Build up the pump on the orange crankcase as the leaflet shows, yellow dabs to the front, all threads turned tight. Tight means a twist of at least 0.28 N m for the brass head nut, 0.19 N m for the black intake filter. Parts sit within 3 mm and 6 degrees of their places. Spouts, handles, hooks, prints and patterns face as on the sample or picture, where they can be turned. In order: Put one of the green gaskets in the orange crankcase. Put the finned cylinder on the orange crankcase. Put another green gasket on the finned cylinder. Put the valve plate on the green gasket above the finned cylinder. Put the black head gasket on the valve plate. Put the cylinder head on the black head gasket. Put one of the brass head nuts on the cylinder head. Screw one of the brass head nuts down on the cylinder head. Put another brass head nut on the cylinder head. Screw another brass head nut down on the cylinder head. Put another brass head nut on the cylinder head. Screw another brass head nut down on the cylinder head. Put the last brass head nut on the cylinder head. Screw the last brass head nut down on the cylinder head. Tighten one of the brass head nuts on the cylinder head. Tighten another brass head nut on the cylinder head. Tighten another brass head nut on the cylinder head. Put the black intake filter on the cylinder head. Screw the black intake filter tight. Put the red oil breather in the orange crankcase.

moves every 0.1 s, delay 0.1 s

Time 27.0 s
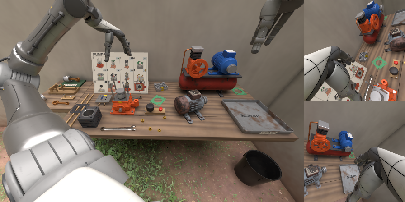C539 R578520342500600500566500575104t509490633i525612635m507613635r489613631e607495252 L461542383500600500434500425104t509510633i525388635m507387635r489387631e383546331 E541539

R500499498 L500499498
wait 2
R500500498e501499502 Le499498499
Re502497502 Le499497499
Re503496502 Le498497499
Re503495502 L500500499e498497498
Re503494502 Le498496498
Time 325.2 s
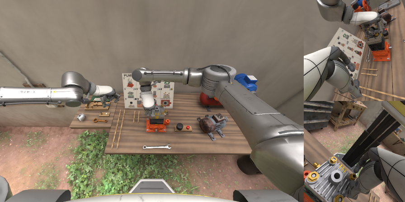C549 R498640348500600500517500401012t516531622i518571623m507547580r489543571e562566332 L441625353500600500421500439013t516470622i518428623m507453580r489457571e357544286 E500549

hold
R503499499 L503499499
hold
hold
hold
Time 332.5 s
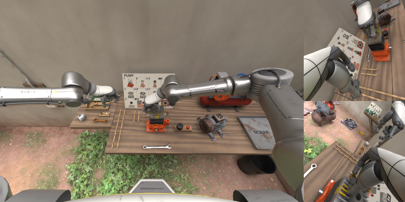C549 R499640349504600501400504506001t518539622i520565624m507547572r489544563e603565322 L441625353500600500421500439013t516470622i518428623m507453580r489457571e357545286 E500549

R502500496503557502500t501512496m500501497r500501498e497568475
R501500496503558502500t501512496r500501499e482562481
R500500496502558502500t501512496m500501499r500502499e467554488
R500500497502558501500t501512496i502484492e456547494
R500500497502544500500t501512496
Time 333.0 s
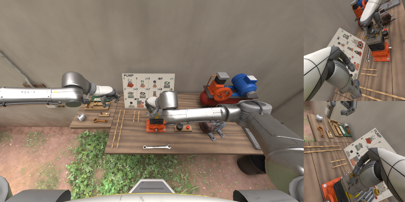C549 R499640348502600501449500586001t518539622i520565624m507548568r489546560e599595311 L441625353500600500421500439013t516470622i518428623m507453580r489457571e356545286 E500549

R500499497502523500500t501512496
Rt501512496
Rt501512496
Rt501511496
R500499498500499499500t500505498i500492496
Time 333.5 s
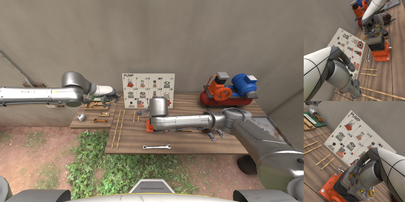C549 R499640348501600502487498599001t518539622i520565624m507548568r489547560e589604310 L441625353500600500421500439013t516470622i518428623m507453580r489457571e357545286 E500549

R500500498501499498500t500499500i500499500
R500498498501498498500i500501500
R500495498501495499500
R500495499500481499500t500499500i500501500
R501497500499461499500t500498500e534469505
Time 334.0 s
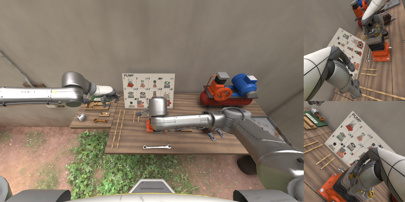C549 R499639348503600503484498599004t518537622i520567625m507548568r489547560e589603311 L441625353500600500421500439013t516470622i518428623m507453580r489457571e357545286 E500549

R502499500498448499500t499495500i500505499m500500501r500499501
R502499500498443499500i499504499m500499506r500498505
R501498500497442499500m500498508r500497507
R500498500497442499500i499500500m500499508r500497507
R500497500497445500500t500499501i499499500m500500506r500499506
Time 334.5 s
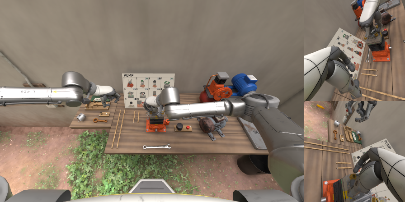C549 R499639348505600503415503553010t517533622i519571624m507547573r489545565e604582315 L441625354500600500421500439013t516470622i518428623m507453580r489457571e356545286 E500549

R500497501497450500500
R500497502498452500500t500499500m500500502
R500498500498451499500r500500501
R499497498497448499500m500500501
R499498497496445499500
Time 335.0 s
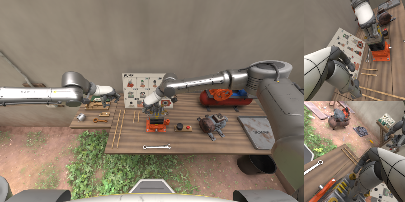C549 R499639349504600504406506467010t517532622i518570624m507547579r489544571e596558326 L441625353500600500421500439013t516470622i518428623m507453580r489457571e357545286 E500549

R499499497497443498500
R499501497497442498500e441508513
R499501497497442497500
R499500497498442497500
R500500497498445497500e448499504
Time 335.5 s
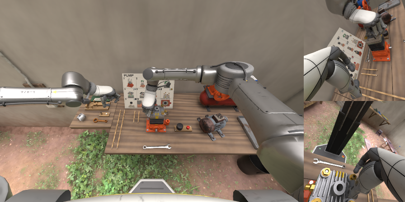C549 R498640348503600503475504403010t517532622i518570624m507547580r489544571e572563332 L441625353500600500421500439013t516470622i518428623m507453580r489457571e357545286 E500549

R501499499499464498500
hold
R502499499500497499500
hold
hold
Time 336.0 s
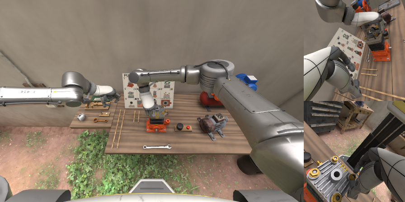C549 R498640348503600503527502404010t517532622i518570624m507547580r489544571e559562333 L441625353500600500421500439013t516470622i518428623m507453580r489457571e357544286 E500549

R500500499500497500500t500501500i500498500
R500500499500496500500t501504500i501495500
R501499499501500500500
R502499499501508500500t501504500i501495500
R502499499501525501500t501504500i500495500
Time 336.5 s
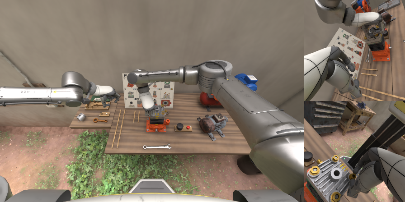C549 R498640348504600503530502405006t517534622i519566624m507547580r489544571e558562333 L441625353500600500421500439013t516470622i518428623m507453580r489457571e357544286 E500549

R502499499501542501500t501504500i500500499e530503498
R502499500502551502500t500503499i500497498
R502500500502552502500t500508497i501491495m500500497r500500498e545500494
R502499499502552503500t501513495i502486493r500500497
R502499499502553503500t501514495i503486493m500500496r500500497
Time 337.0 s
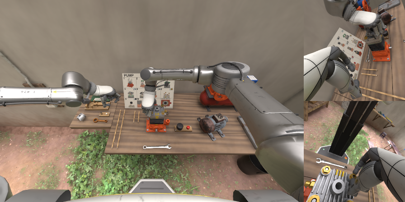C549 R498640348505600503463505407002t517537622i519564623m507547579r489544571e574562332 L441625353500600500421500439013t516470622i518428623m507453580r489457571e357544286 E500549

R503499499502553503500t501514495m500500497r500500497e548493487
R503499499502552502500t501513495m500500497r500500497
R503500499502550502500t501513495m500500497r500500497
R503500497502548503500t501513496i501485493m500500497r500501497e535511483
R503499496502546503500t501513496m500500497r500501497e532538478
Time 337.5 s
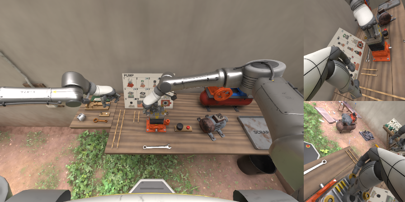C549 R498640349506600503404506472001t518538621i520564623m507547574r489544565e595558326 L441625353500600500421500439013t516470622i518428623m507453580r489457571e357544286 E500549

R502500496502547503500t501513496m500500497r500501497
R502500497503549503500t501512495m500500497
R501500497503551502500t501512495m500501498r500501498
R501500497503552502500t500512496m500501498
R501500497503553502500t500511496m500501499r500501499
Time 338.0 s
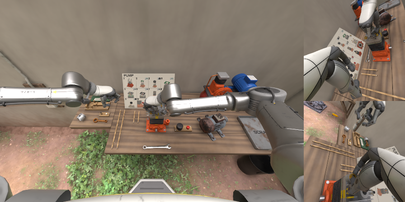C549 R499640349504600502415502553001t518539621i518564624m507547569r489545561e605581315 L441625353500600500421500439013t516470622i518428623m507453580r489457571e356545286 E500549

R500500497503553502500t500511496m500501499
R500500497503551501500t500511496i503484492e458534499
R500500497502536500500t500511496
Rt500511496e484505504
R500500497501504500500t500512496
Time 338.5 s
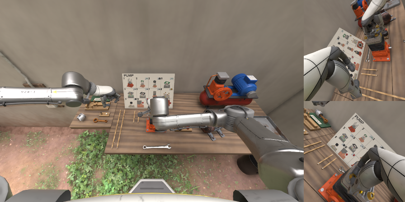C549 R499640348503600503483498599002t518538621i518564624m507549568r489546560e590602312 L441625353500600500421500439013t516470622i518428623m507453580r489457571e357545286 E500549

Rt500512496
Rt500511496
Rt500510497i503487493
R500499498500499499500t500504499i501494498
R500499498501499498500t500499500i500500501
R500498498501497498500i499501500
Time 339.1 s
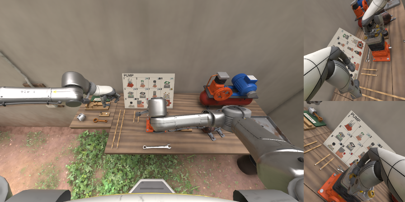C549 R499640348504600503487497599002t518538621i519564624m507549568r489546560e589602312 L441625353500600500421500439013t516470622i518428623m507453580r489457571e357544286 E500549

R500496498500494499500t500499500
R501496499499477499500t500499500i500500499
R501497500498458498500t500498500i500501499e536465505
R502498500497446498500t499496500i499504499
R502498500497443499500t500497500
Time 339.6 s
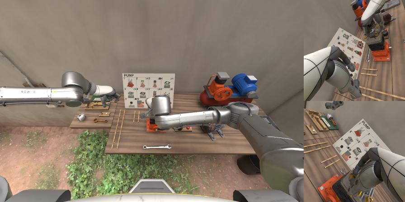C549 R499639348506600504457499590005t517536621i518566624m507549568r489546560e596595314 L441625354500600500421500439013t516470622i518428623m507453580r489457571e357545286 E500549

R501499499496442499500i500503500m500499503r500499503
R500498500496442499500t500499501i500501500m500498507r500499506e503428523
R500497501496446499500t500499501m500498508r500497507
R500496502497451499500t500498501m500499507r500499506e476437524
R500497501497454499500t500499500m500500505r500499505e472466518
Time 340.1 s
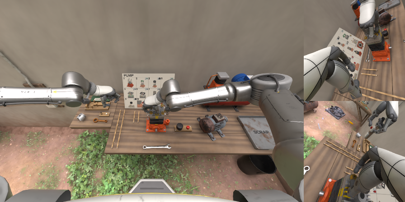C549 R499640348507600504401506513009t517533622i518570624m507547574r489544566e602564322 L441625354500600500421500439013t516470622i518428623m507453580r489457571e356545286 E500549

R500498499497453499500m500501504
R499498498496450499500
R499498498496446498500i500499500
R498500497496443497500
R498500497496442497500
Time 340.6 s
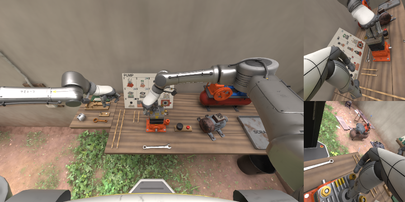C549 R498639349505600505426507433011t517532622i518570624m507547580r489543571e586558329 L441625353500600500421500439013t516470622i518428623m507453580r489457571e356544286 E500549

R499500497496442497500e440505509
R500501497497442496500
R501501497498447496500
R501500498498466497500e466501501
hold
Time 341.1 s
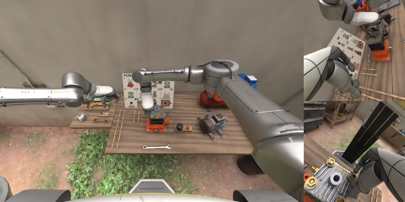C549 R498641348504600504515504401010t517532622i518570624m507547580r489543571e561562333 L441626353500600500421500439013t516470622i518428623m507453580r489457571e357545286 E500549

hold
hold
R501499499501498500500t500502500i500497500
R501499498501497500500t501505500i501494500
R501499498500501500500
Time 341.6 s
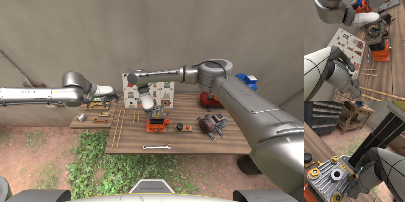C549 R498640348505600504528503404010t517532622i518569624m507547580r489543571e557561333 L441625353500600500421500439013t516470622i518428623m507453580r489457571e357545286 E500549

R501499499500509500500t501505500i501494500
R502499500501526501500t500500499i500494500
R502500500503541502500t500503499i500496498e533501498
R503500500503550503500t501509497i502491495m500500497r500500498
R502499500503552503500t501515495i503487492r500500497e547499494
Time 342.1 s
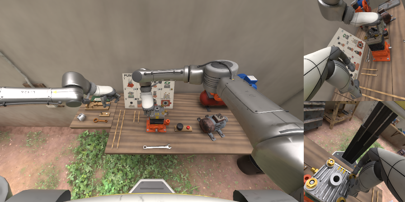C549 R498640348506600505497505400004t517536622i518564625m507547580r489543571e565562333 L441625353500600500421500439013t516470622i518428623m507453580r489457571e357545286 E500549

R502499500503552503500t501515495i502486493m500500496r500500497
R503499500503552503500t501515495i502485492m500500497r500500497e549494489
R503500499503552504500t501514495m500500497r500500497
R503500499503552504500t501514495m500500497r500500497
R503501499503550503500t501513496m500500497r500501497
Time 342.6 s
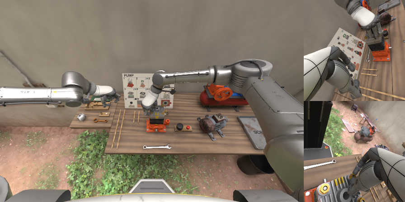C549 R498640349506600505419508441001t518538622i518564624m507547575r489543566e588559329 L441625353500600500421500439013t516470622i518428623m507453580r489457571e357545286 E500549

R503501498502547503500t501513496m500500497r500501497e531512485
R502500497502546504500t501513496m500500497r500501497e531539479
R502501497503547504500t501513496m500500497
R502501496504549503500t501513495m500501497r500501498
R502501496504550503500t500513496
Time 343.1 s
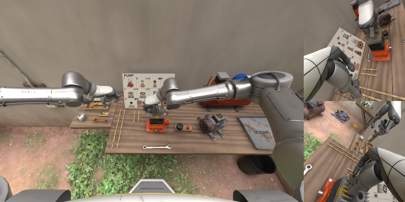C549 R499640349506600504402505521001t518538622i518564624m507547570r489545562e603569320 L441625353500600500421500439013t516470622i518428623m507453580r489457571e357545286 E500549

R501501496503552503500t500512496r500502499
R501500497503552503500t500512496
R500500497504552502500t500512496
R500500497504551502500t500512496i503484491e458534499
R500500497503536501500t500512496
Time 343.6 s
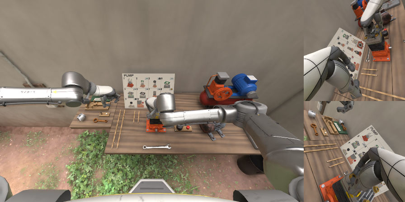C549 R499640348505600504456499590001t518539621i518564624m507548568r489547560e596596312 L441625353500600500421500439013t516470622i518428623m507453580r489457571e356545286 E500549

R500500497502516500500t500512496
Rt500512496
Rt500512496
Rt500510497i503486493
R500500498500500499500t500504499i501494497
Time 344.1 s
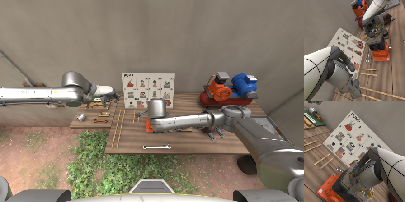C549 R499640348505600505486496599001t518539621i518564624m507548568r489547560e588602312 L441625353500600500421500439013t516470622i518428623m507453580r489457571e357545286 E500549

R500500498501500498500t500499500i500501500
R500498498501497498500
R500495498501493499500t500499500
R501495499499477499500t500499500i500500499e521479505
R501497500497458498500t500498500i500501499e536463506
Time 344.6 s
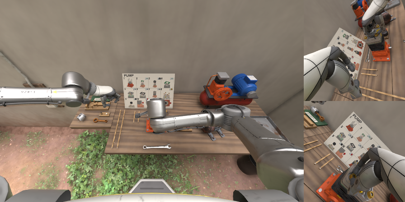C549 R499640348507600506482496598004t518537622i518566625m507548568r489547560e589601313 L441625353500600500421500439013t516470622i518428623m507453580r489457571e357545286 E500549

R502499500496446497500t499495500i499505499m500499502r500499502
R502499500496443498500i499504500m500499506r500498506
R501498500496442498500i500502500m500498508r500497507e520438515
R500498500495442498500m500499508r500498507
R500497500495447498500t500499501m500500506r500499505
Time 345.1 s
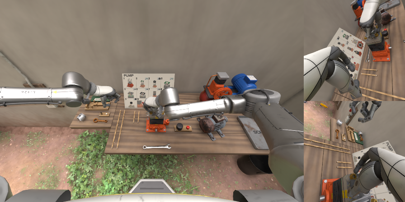C549 R498640348508599506413504549010t517533622i518570624m507547574r489545566e603578318 L441625354500600500421500439013t516470622i518428623m507453580r489457571e356545286 E500549

R500497501496453499500e475438523
R500497501497456499500r500500502e471462518
R500497500496455498500e469491514
R499498498496452497500m499500501
R499499497495448497500
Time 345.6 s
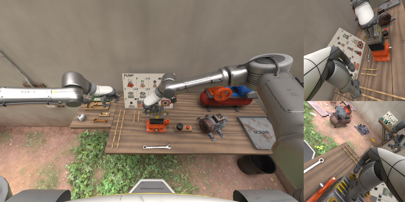C549 R499640349507599507406509467011t517532622i518570624m507547579r489544571e594554327 L441625353500600500421500439013t516470622i518428623m507453580r489457571e357545286 E500549

R499500497495445497500
R498500497495443497500e443511512
R498500497496442496500
R499500497496441495500e440504506
R500500497496444495500
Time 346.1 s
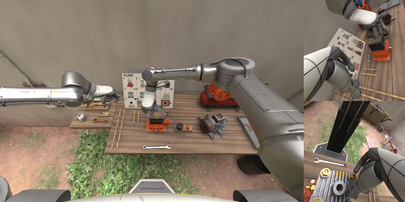C549 R498640348505600506474507404010t517532622i518570624m506547580r489544571e571559333 L441625353500600500421500439013t516470622i518428623m507453580r489457571e357544285 E500549

R501500498497462497500e463500501
hold
hold
hold
R501499499501502499500t500502500i500498500
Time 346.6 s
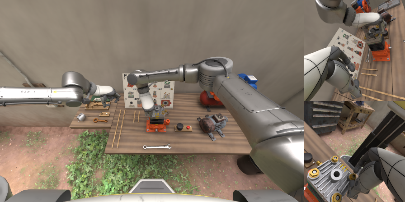C549 R498640348506600505527503404010t517532622i518570624m506547580r489544571e558559334 L441625353500600500421500439013t516470622i518428623m507453580r489457571e357545286 E500549

R500498499501505500500t501505500i500495500
R501498498501508500500t501505500i500495500
R502499499501513501500t501506500i501494500
R502500499502528502500t501505500i501494500
R502500499503545503500t500500499i501494500e536500498
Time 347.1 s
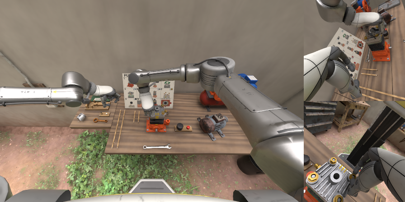C549 R498640348507600506516505401004t517536623i518566624m506546580r489544571e560560334 L441625353500600500421500439013t516470622i518428623m507453580r489457571e357544286 E500549

R502500499503555504500t501506498i501494497m500501499r500500499
R503500500504557504500t501512495i501490494m500500497r500500497
R503499500504557504500t502517494i502486492m501500496e553495489
R503500500504557504500t502516494r500500497
R503500500504553504500t502515494m500500497r500500497e539486489
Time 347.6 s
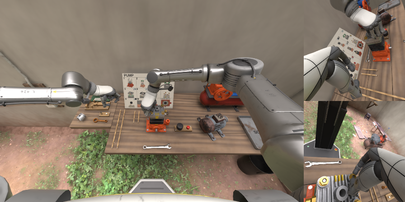C549 R498640348508599506433510426002t518537622i519564624m507547577r489544569e582558331 L441625353500600500421500439013t516470622i518428623m507453580r489457571e357544286 E500549

R503500499504548504500t501514495i503485492m500500497r500500497
R503501498503546504500t501514495m500500497r500500497e532509486
R503501497503545505500t501514496m500500497r500501497
R502501496503546504500t501514496m500500497r500501497
R502501496504550504500t501513496m500500497r500501497
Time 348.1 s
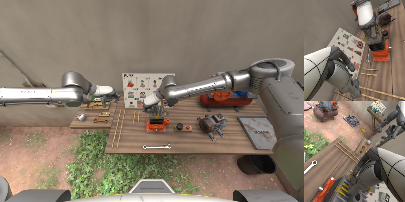C549 R499640349508600505400508504001t518539621i518564624m507547572r489544564e600559324 L441625353500600500421500439013t516470622i518428623m507453580r489457571e357545286 E500549

R501501496505555504500t501513495m500501497
R501501496505557504500t501513496r500501498
R500501497505557504500t500512496i503484491m500501498
R500501497505558503500t500512496m500501499r499502499
R500501497504549503500t500513496e457541495
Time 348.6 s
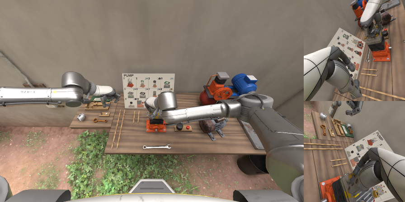C549 R499640349506600505444500583001t518539621i518565625m507548568r489546561e599590315 L441625353500600500421500439013t516470622i518428623m507453580r489457571e356545286 E500549

R500501497503529501500t500513496r500501500
R500501498t501513495
Rt501513495
Rt501513495
Rt501513495e498506496
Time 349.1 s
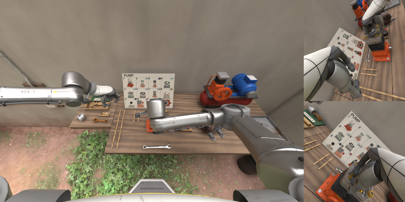C549 R499640348506600506487495599001t518539622i519564623m507549568r489547560e588600313 L441625354500600500421500439013t516470622i518428623m507453580r489457571e357544286 E500549

Rt501513495e494522486
Rt501513495e490535477
Rt501513495i503486493e486541471
Rt501513495e483540469
Rt501513495e482534472
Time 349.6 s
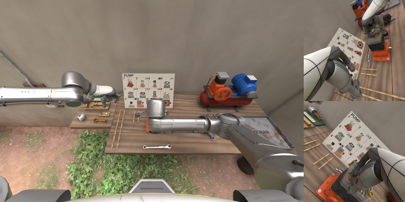C549 R499640348506600506486495599001t518539622i519563623m507549568r489547560e584612306 L441625354500600500421500439013t516470622i518428623m507453580r489457571e356545286 E500549

Rt500513495
Rt501513495
Rt501513495
Rt501513495
Rt501513495
Rt500508497i501491496
R499502498501499499500t500501500i500498500
R499502498501498498500t500499500i500501500
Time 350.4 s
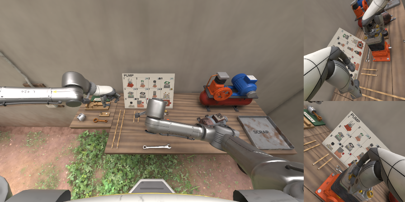C549 R499640348506600506487495599001t518539622i520563623m507549568r489547560e580620299 L441625354500600500421500439013t516470622i518428623m507453580r489457571e357545286 E500549

R500499498500496498500
R500497498499487498500t500499500i500501500
R500497499497468498500t500499500
R501498500496451497500t499496500i500504500
R503499500495444497500t499495500i499505499m500499505r500498504
